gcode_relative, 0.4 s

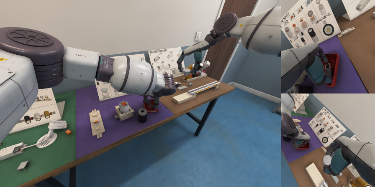R 800 -403 1035, 0 0 -100, 72 70 -1, 41, tips 22 27 153, 33 89 154, 9 89 154. L 765 -174 806, 0 0 -100, -89 -45 0, 14, tips 25 -33 134, 26 -81 136, 9 -54 88. Base. Camera 262 -16 1261, 82 -15 -56, -18 -98 0

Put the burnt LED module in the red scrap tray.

T1 G91 G1 X0.0 Y0.0 Z0.0 A0.0 B0.0 C0.0 S26.7
T2 G91 G1 X0.0 Y-0.1 Z22.3 A0.0 B0.0 C0.0 S12.5
T2 M100 (thumb) -0.1 -1.0 0.1
T2 M100 (middle) 0.0 -0.2 1.1
